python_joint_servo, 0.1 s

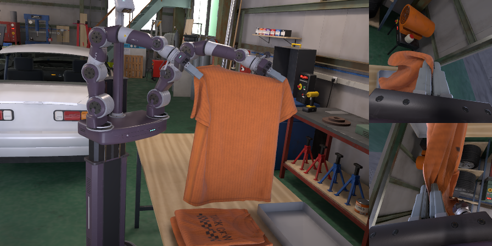R joints -29 -11 10 100 -1 24 -26, 466 36 1456, 74 41 -54, -65 66 -39, 7. L joints 16 25 2 70 2 17 -141, 685 364 1453, 88 24 -40, 45 -66 60, 7. Torso joints 846. Base. Camera 1415 -1096 1654, -64 72 -27, 73 68 7
right.servo_j([-0.512, -0.195, 0.180, 1.737, -0.017, 0.420, -0.457])
right.gripper.move(0.007)
left.servo_j([0.278, 0.433, 0.035, 1.216, 0.037, 0.296, -2.469])
left.gripper.move(0.007)
torso.move(0.846)
base.move(0.000, 0.000, 0.000)

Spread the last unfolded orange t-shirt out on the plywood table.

right.servo_j([-0.558, -0.147, 0.087, 1.819, -0.001, 0.471, -0.427])
right.gripper.move(0.004)
left.servo_j([0.309, 0.340, 0.156, 1.242, 0.042, 0.303, -2.503])
left.gripper.move(0.005)
